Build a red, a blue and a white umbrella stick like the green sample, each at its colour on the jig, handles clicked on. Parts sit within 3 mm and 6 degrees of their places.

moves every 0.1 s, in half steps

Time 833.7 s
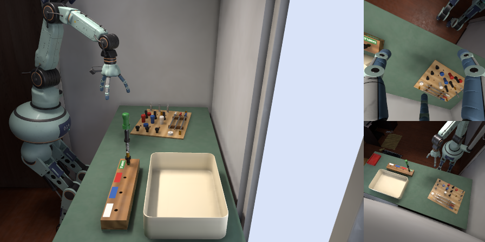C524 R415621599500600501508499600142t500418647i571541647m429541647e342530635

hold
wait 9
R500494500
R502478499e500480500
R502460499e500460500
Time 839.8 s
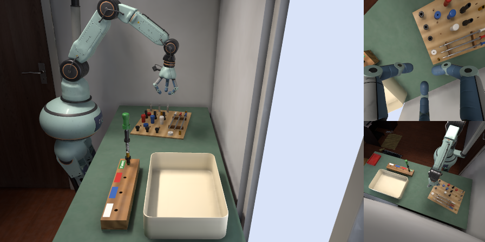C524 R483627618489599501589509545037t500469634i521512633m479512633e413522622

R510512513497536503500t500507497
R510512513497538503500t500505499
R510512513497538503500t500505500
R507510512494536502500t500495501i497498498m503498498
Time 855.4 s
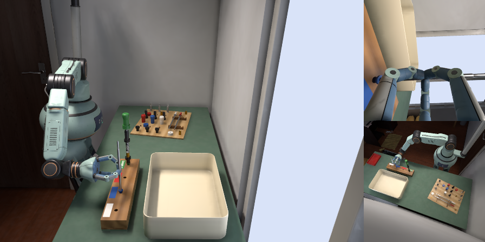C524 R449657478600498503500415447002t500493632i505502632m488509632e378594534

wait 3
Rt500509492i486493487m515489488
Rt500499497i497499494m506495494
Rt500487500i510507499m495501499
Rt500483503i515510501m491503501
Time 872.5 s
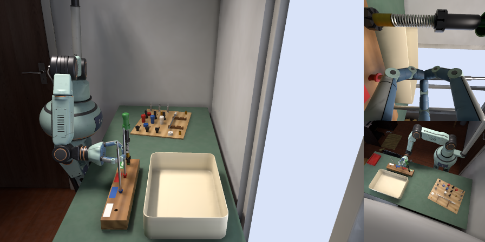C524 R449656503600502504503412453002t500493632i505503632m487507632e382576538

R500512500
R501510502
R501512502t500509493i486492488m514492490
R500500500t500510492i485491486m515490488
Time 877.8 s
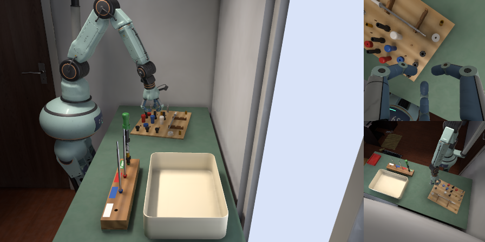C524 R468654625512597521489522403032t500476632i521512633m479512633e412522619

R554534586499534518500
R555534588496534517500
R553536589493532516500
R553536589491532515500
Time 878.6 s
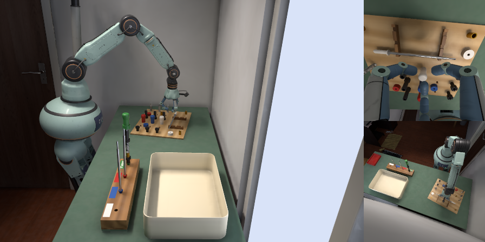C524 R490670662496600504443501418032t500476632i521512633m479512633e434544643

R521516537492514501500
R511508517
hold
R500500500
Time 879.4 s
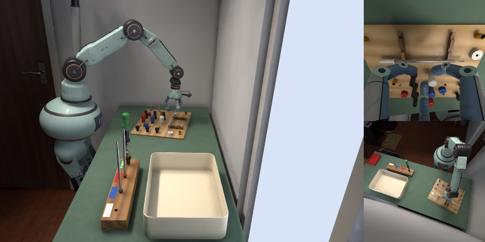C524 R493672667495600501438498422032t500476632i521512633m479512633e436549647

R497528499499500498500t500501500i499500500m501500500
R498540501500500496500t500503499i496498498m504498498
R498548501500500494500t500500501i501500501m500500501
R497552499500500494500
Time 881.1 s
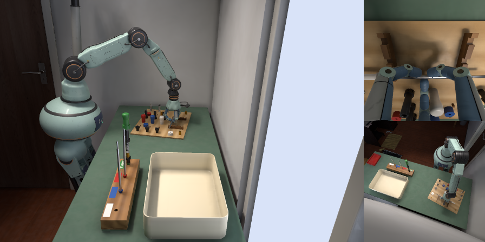C524 R492690667500600500438500422013t500486633i512507633m487507633e442559650

Rt500504500i495497500m500500499
Rt500505500i495498500
Rt500505500i495498500
Rt500505499i495498499
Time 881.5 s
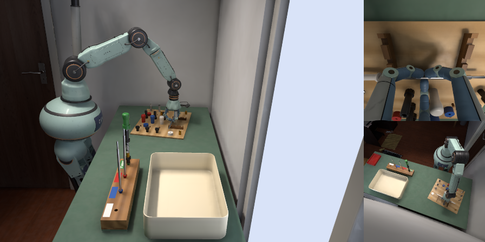C524 R492690667500600500438500422007t500491633i508504633m486508633e442559650

Rt500505500i495498500m501500500
Rt500502498i496498497m504498498
Rt500503497i495497495m506497496
Rt500504497i494497495m507496497
Rm506496497
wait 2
R500484500
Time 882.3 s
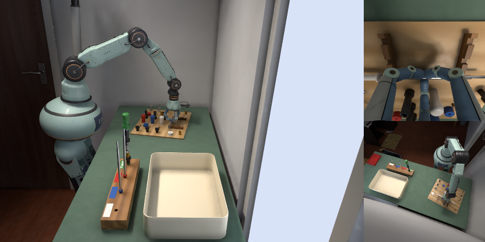C524 R492690667500600500438500422004t500492633i506503633m487508633e442559650

R499464496500498500500
R496440489500494500500
R493424477500490500500
R488418460500480500500
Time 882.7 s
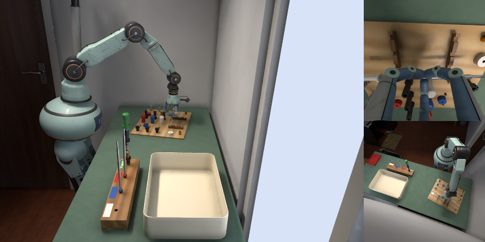C524 R492680665500600500440500420004t500492633i506503633m487508633e437550647

R481420443500472500500
R478422434501468502500
R475424428499464503500
R475426426498462501500
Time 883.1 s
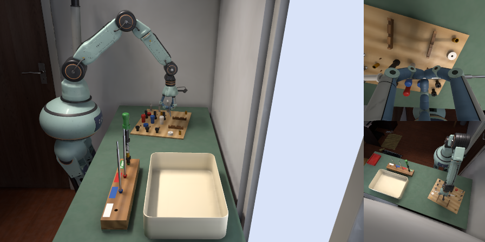C524 R487661650500600500462500407004t500492633i506503633m487508633e428535638

R474428424499464498500
R472430421501464497500
R472434421500466496500
R473438418500466494500
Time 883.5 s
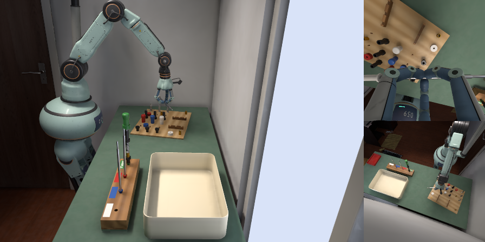C524 R481645633504600501489502401004t500492633i506503633m487508633e415523629

R471442417499466492500
R470446415499468487500
R469448411498468486500
R465450408498468484500
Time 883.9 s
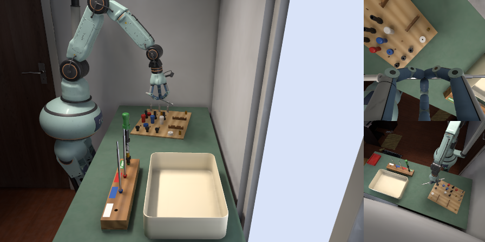C524 R475633614513599503515501401004t500492633i506503633m487508633e401515621

R466454410500470483500
R465454408497470482500
R465456408496470480500
R467456408494470481500
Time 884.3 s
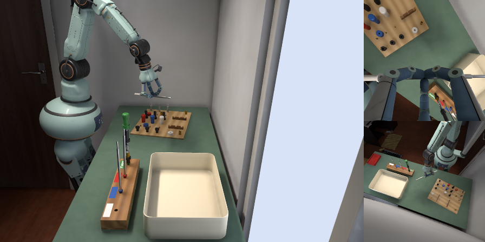C524 R468622594527596507536497407004t500492633i506503633m487508633e387510617

R467458408493472481500
R467460408493476481500
R468464405491478482500
R470466404489480483500
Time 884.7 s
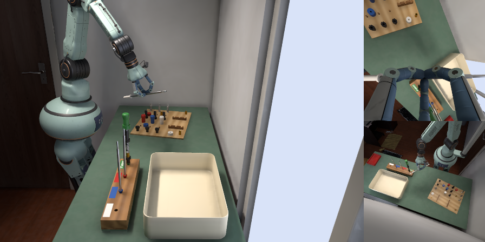C524 R461613573540591509552485416004t500492633i506503633m487508633e381508615

R470468404489482483500
R469470402488484481500
R468474401486488482500
R470476400487492484500
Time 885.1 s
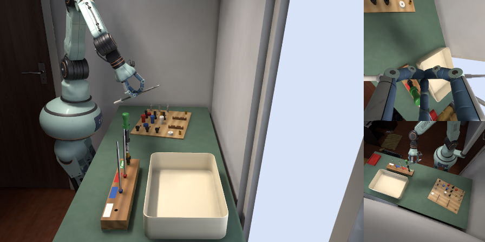C524 R455606551552585506558470424004t500492633i506503633m487508633e379509609

R473478401487494484500
R473482401487496484500
R472484399486498486500
R474488398486500486500
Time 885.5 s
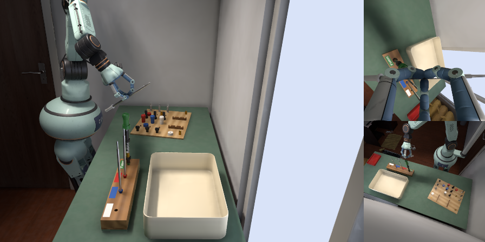C524 R450602531560580502557458429004t500492633i506503633m487508633e379512599

R475490400488502486500
R476494398487504484500
R478500397486504482500
R480508396487506479500
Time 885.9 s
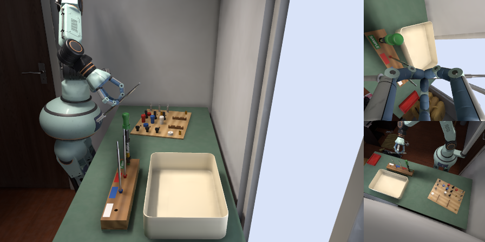C524 R444600506570571493550444434004t500492633i506503633m487508633e379517585

R484516396487506477500
R489528399486504476500
R493540402487504473500
R497552408487504468500
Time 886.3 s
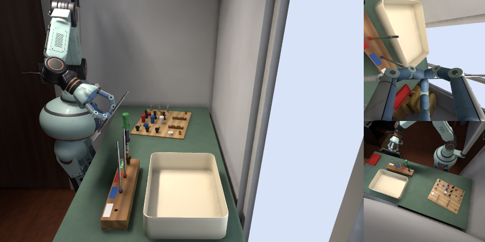C524 R442605483582556485536430439004t500492633i506503633m487508633e377528567

R503564410487506467500
R506572420488504466500
R513580430489504463500
R518588437489504463500
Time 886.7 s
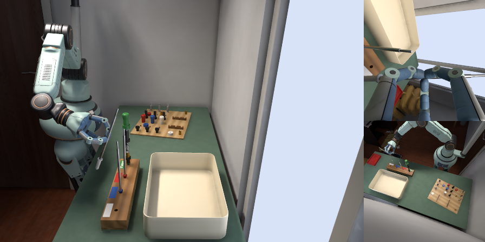C524 R443620464593531479515418444004t500492633i506503633m487508633e376550548

R521590444490502465500
R522588452491502467500
R521578461492502471500
R516560476495502478500
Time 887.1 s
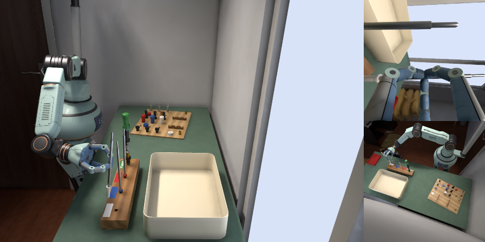C524 R447637453597508477495414450004t500492633i506503633m487508633e377579536

R512542487496502484500
R509518494
R504506499501500497500
hold
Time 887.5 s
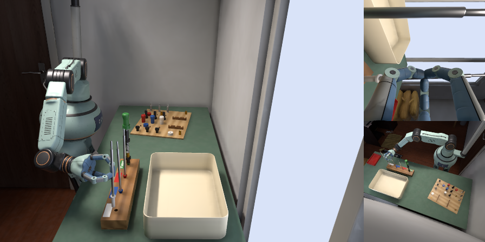C524 R449642451597500477489413451004t500492633i506503633m487508633e378590534

hold
R501502502
R503506501499500498500
R503508503
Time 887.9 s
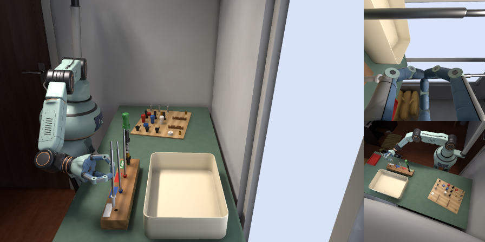C524 R449643451597500477488414451004t500492633i506503633m487508633e378591534

R501510504501500497500
R501510504
R501512504501500497500
R501512504501500497500
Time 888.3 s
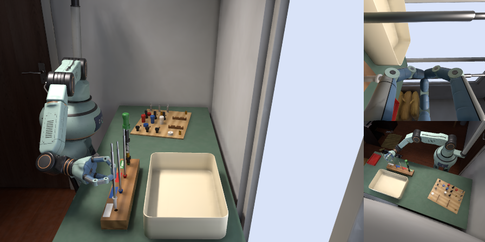C524 R449645452597498477487414451004t500492633i506503633m487508633e378593534

R503510501
R503510501
R500512500
R500512500
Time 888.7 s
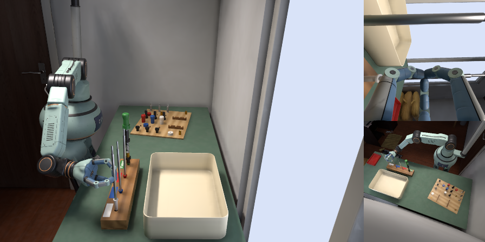C524 R450647452597498477486414450004t500492633i506503633m487508633e378595534

R500510500
R500510500
R500512500
R500512500
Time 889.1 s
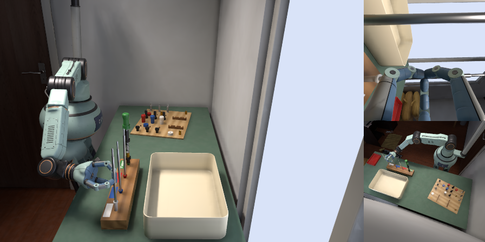C524 R450650452597498477486414450004t500492633i506503633m487508633e378597534

R500512500
R500510500
R500510500
R500512500
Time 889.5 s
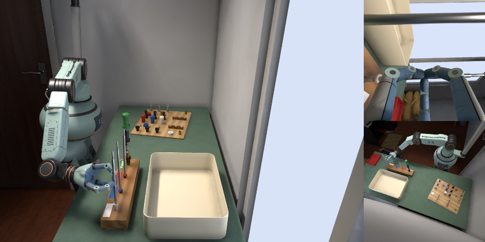C524 R450652452597498477486414450004t500492633i506503633m487508633e378600534

R500512500
R500510500
R500510500
R500512500
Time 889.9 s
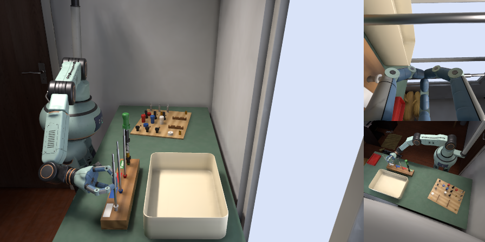C524 R450655452597498477486414450004t500492633i506503633m487508633e378602534

R500512500
R500510500
R500510500
R500512500
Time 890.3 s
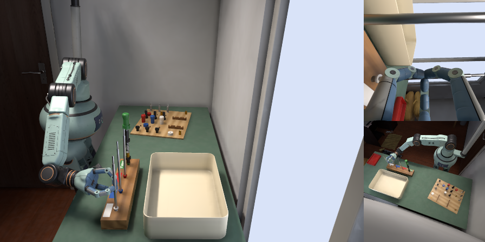C524 R450657452597498477486414450004t500493633i506503633m487509633e378605534

R500514500
R500512500
Rt500504497i494497495m505494496
Ri493496495m506493496
